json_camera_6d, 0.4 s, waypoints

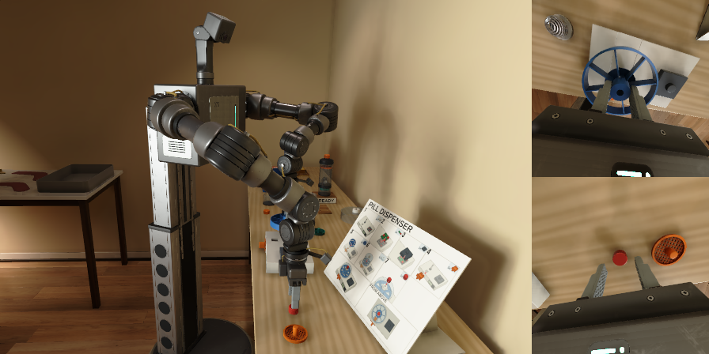R 79 343 960, -2 96 26, 7 26 -96, 50. L 84 151 1301, -3 96 27, 5 27 -96, 32. Base. Camera 630, 2 -96 -26
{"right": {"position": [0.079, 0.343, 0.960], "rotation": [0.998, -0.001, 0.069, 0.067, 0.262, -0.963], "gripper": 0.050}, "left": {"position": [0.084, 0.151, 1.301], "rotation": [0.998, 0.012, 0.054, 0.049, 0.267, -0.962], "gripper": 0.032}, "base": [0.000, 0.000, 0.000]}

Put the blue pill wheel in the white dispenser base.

{"right": {"position": [0.079, 0.343, 0.961], "rotation": [0.998, -0.001, 0.069, 0.067, 0.262, -0.963], "gripper": 0.050}, "left": {"position": [0.085, 0.195, 1.312], "rotation": [0.999, 0.013, 0.039, 0.034, 0.267, -0.963], "gripper": 0.022}, "base": [0.000, 0.000, 0.000]}
